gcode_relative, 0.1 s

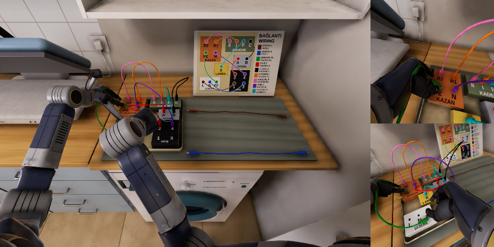R 501 177 1021, 40 52 -76, 77 -64 -4, 12, tips 15 28 124, 15 66 125, 6 43 74, -10 41 66, -21 39 59. L 659 282 985, 28 -55 -79, -88 -48 3, 16, tips 15 -25 124, 15 -68 126, 6 -44 74, -10 -40 66, -21 -39 60. Base. Head 0 48. Camera 112 2 1454, 67 0 -75, 0 -100 0

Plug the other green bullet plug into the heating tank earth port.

T1 G91 G1 X0.0 Y0.0 Z0.0 A0.0 B0.0 C0.0 S11.8
T2 G91 G1 X0.0 Y0.0 Z0.0 A0.0 B0.0 C0.0 S16.2
